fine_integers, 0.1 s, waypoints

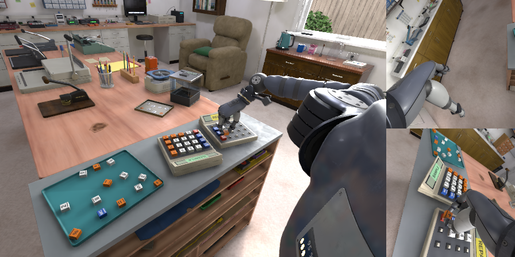R 227 -589 76, 1 0 -100, 91 42 1, 6, tips 15 33 124, 15 63 125, 7 45 63, -10 43 56, -22 42 51. L 503 197 294, 0 0 -100, -100 0 0, 96, tips 15 12 123, 21 -106 124, 4 -106 125, -13 -107 122, -28 -104 102. Base. Camera 255 123 534, 13 -83 -55, -98 -19 6
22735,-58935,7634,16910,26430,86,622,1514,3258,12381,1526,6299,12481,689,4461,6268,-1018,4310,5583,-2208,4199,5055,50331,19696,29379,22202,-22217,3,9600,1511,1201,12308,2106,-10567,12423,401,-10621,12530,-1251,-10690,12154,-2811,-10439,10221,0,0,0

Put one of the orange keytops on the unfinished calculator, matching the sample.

18713,-62034,7619,16844,26505,16,0,1599,4428,12038,1710,5092,12122,688,4464,6260,-1030,4334,5570,-2106,4022,5206,50340,19702,29372,22205,-22219,2,9600,1511,1201,12308,2106,-10567,12423,401,-10621,12530,-1251,-10690,12154,-2811,-10439,10221,48,1,10
